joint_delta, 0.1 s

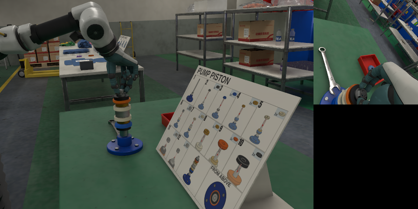R joints 46 34 56 52 -82 -49, 580 -464 1002, 0 0 -100, 85 53 0, 18, tips 15 29 124, 24 62 126, 7 62 126, -10 41 65, -21 39 60. Torso joints 444. Base. Camera 333 -1316 1209, 38 88 -29, 91 -40 -4

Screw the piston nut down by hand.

R507501490506492482482t502522493i498492496m499493495r500500497l500500499 B500500500
